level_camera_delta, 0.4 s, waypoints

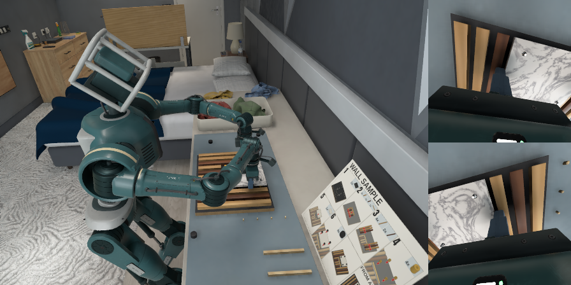R 115 793 914, 1 100 2, 3 2 -100, 0. L 109 792 1112, 1 100 -1, 3 -1 -100, 0. Base. Camera 858, -3 53 85, 100 5 0

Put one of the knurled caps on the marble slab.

R499493488498500500501 L499493512501500500500 B500500500
